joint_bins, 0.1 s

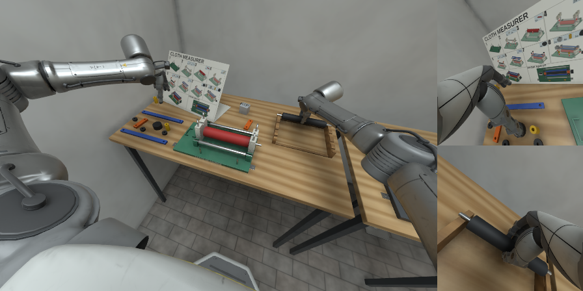R joints 75 25 -69 45 56 -53 43, 903 -161 41, 0 0 -100, 100 0 0, 29, tips 15 28 134, 24 73 135, 6 74 135, -12 74 131. L joints 63 89 -64 109 61 -66 70, 660 501 184, 0 -1 -100, -91 -42 0, 101, tips 9 8 133, 25 -107 136, 7 -111 135, -11 -44 71. Torso joints 693. Base. Camera 132 30 541, 63 24 -73, 35 -94 0

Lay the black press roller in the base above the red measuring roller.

128 129 128 130 128 127 128 36 128 128 128 128 128 128 128 128 128 128 127 128 128 128 128 128 128 128 128 250 128 128 128 128 128 128 128 128 128 128 128 128 128 128 128 128
